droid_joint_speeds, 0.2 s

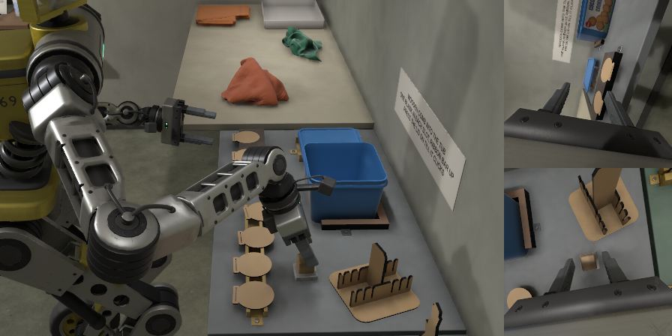R joints 37 69 -49 116 -128 72 51, 447 -334 63, 41 -5 -91, -13 -99 0, 51. L joints -43 14 -8 134 -140 8 -125, 338 149 81, 93 -33 -13, -12 4 -99, 65. Torso joints 268. Base. Camera 176 -1055 716, 19 83 -53, 98 -22 0

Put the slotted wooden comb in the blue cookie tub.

[0.45, -0.11, 0.16, -0.58, 0.63, 0.21, -0.98, 0.53, 0.54, 0.35, -0.41, -0.47, 0.15, -0.06, 0.01, 0.72, 0.000, 0.000, 0.000, 0.00]
